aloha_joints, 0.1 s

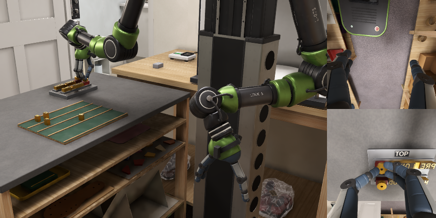R joints 92 20 80 -39 -89 -108, -6 -744 68, 0 0 -100, 97 22 0, 9, tips 0 -13 142, 12 13 145, -12 14 145. L joints -35 -32 118 -34 -109 -60, 223 189 -15, 0 0 -100, 0 100 0, 126, tips 0 75 145, 12 -74 147, -12 -74 147. Torso joints 684. Base. Camera 955 643 533, -69 -63 -36, -68 74 0
[-0.617, -0.552, 2.062, -0.588, -1.897, -1.040, 1.00, 0.000, 0.075, 0.145, 0.012, -0.074, 0.147, -0.012, -0.074, 0.147, 1.604, 0.350, 1.402, -0.673, -1.547, -1.884, 0.07, 0.000, -0.013, 0.142, 0.012, 0.013, 0.145, -0.012, 0.014, 0.145, 0.684, 0.000, 0.000, 0.000]

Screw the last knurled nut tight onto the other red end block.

[-0.618, -0.551, 2.062, -0.587, -1.898, -1.039, 1.00, 0.000, 0.075, 0.145, 0.012, -0.074, 0.147, -0.012, -0.074, 0.147, 1.603, 0.353, 1.395, -0.676, -1.548, -1.877, 0.17, 0.000, -0.023, 0.145, 0.012, 0.023, 0.147, -0.012, 0.023, 0.147, 0.684, 0.000, 0.000, 0.000]
